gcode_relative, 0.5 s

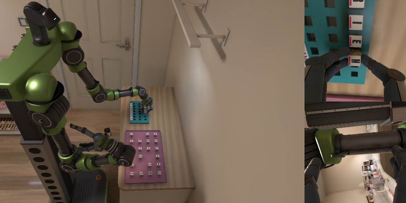R 176 -250 582, -95 29 -11, 10 -4 -99, 126, tips 0 -75 146, 12 74 147, -12 74 147. L 556 419 49, -4 0 -100, 100 -6 -4, 17, tips 0 17 144, 12 -18 146, -12 -17 146. Base. Camera 389 -869 1410, 12 71 -69, 99 -7 10

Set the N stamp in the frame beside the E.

T2 G91 G1 X-0.1 Y-0.3 Z-11.8 A0.0 B0.0 C0.0 S2.0
